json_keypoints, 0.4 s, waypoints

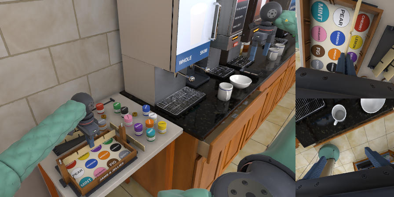R 509 -539 328, 0 0 -100, 0 -100 0, 110. L 688 336 79, 0 1 -100, 98 18 0, 3. Base. Camera 6 503 717, 70 -48 -53, -58 -82 -2
{"right": {"points": [509.1, -538.7, 448.5, 508.7, -473.6, 328.5, 508.7, -603.6, 328.4]}, "left": {"points": [688.2, 335.4, 198.9, 699.7, 338.1, 78.9, 677.0, 334.0, 78.9]}, "base": [0.0, 0.0, 0.000]}

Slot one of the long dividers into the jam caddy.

{"right": {"points": [508.2, -538.4, 448.9, 508.0, -473.4, 328.9, 508.0, -603.4, 328.9]}, "left": {"points": [690.3, 331.6, 185.9, 699.0, 336.4, 65.9, 679.2, 332.9, 66.0]}, "base": [0.1, 0.0, -0.001]}
